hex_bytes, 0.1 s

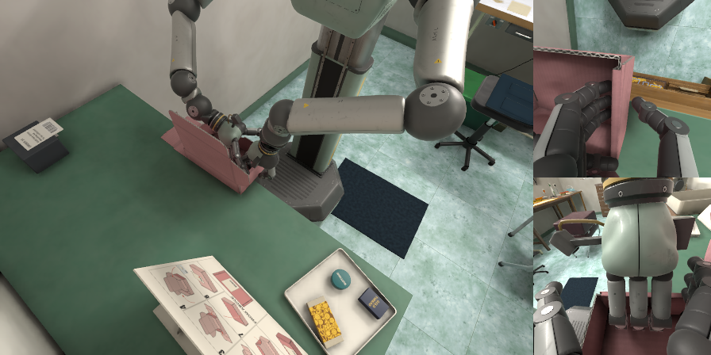R 31 700 535, 82 32 -47, -51 3 -86, 126, tips 0 -92 135, 23 90 136, 0 90 136, -23 90 135. L 16 760 520, -20 97 14, 78 24 -57, 26, tips 0 23 145, 23 -21 147, 0 -21 147, -23 -20 147. Base. Camera 1577, 6 84 54, 100 -7 0

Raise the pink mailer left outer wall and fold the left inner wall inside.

82F7F77E18098077C1000800800800800800800800800800800800800800800800800800800CBF800800800800800800800800800800800800800800800
